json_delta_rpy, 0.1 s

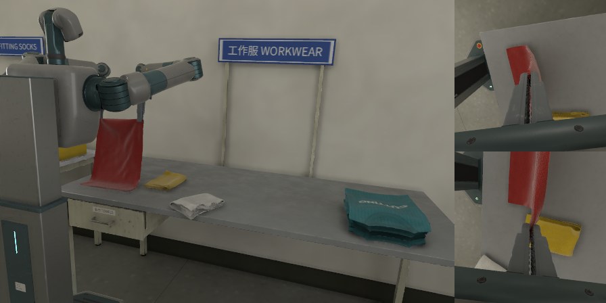R 535 -59 1156, -17 0 -99, 99 0 -17, 4. L 536 197 1154, -17 0 -99, 99 0 -17, 4. Base. Camera -934 -965 1375, 94 26 -22, 28 -96 5

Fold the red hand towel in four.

{"right": {"position": {"x": 9.9, "y": 0.0, "z": -11.6}, "rotation": {"roll": 0.0, "pitch": -0.7, "yaw": -0.1}, "grip": 0.00}, "left": {"position": {"x": 10.4, "y": -0.8, "z": -11.3}, "rotation": {"roll": 0.0, "pitch": -0.5, "yaw": 0.0}, "grip": 0.00}}
